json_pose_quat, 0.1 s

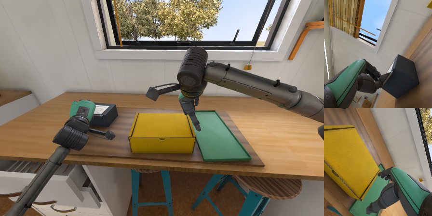R 506 -108 147, -5 -36 -93, 99 12 -10, 95, tips 15 -8 124, 21 102 126, 4 103 125, -13 103 121, -28 101 104. L 604 324 107, 64 49 -59, -71 10 -69, 0, tips 15 -38 125, 21 -53 126, 4 -52 126, -12 -51 122, -27 -53 110. Base. Head 0 22. Camera 159 0 399, 86 0 -51, 0 -100 0
{"right": {"position": [0.506, -0.108, 0.147], "rotation": [0.101, 0.644, 0.742, -0.156], "gripper": 0.095, "thumb": [0.015, -0.008, 0.124], "index": [0.021, 0.102, 0.126], "middle": [0.004, 0.103, 0.125], "ring": [-0.013, 0.103, 0.121], "little": [-0.028, 0.101, 0.104]}, "left": {"position": [0.604, 0.324, 0.107], "rotation": [0.447, -0.666, 0.592, -0.084], "gripper": 0.000, "thumb": [0.015, -0.038, 0.125], "index": [0.021, -0.053, 0.126], "middle": [0.004, -0.052, 0.126], "ring": [-0.012, -0.051, 0.122], "little": [-0.027, -0.053, 0.110]}, "base": [0.000, 0.000, 0.000], "head": [-0.001, 0.392]}

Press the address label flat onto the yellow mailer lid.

{"right": {"thumb": [0.015, -0.008, 0.125], "little": [-0.028, 0.102, 0.104]}, "left": {"position": [0.609, 0.323, 0.122], "thumb": [0.015, -0.040, 0.123], "index": [0.021, -0.051, 0.125], "middle": [0.004, -0.050, 0.125], "ring": [-0.012, -0.047, 0.122], "little": [-0.027, -0.050, 0.110]}, "head": [-0.003, 0.393]}
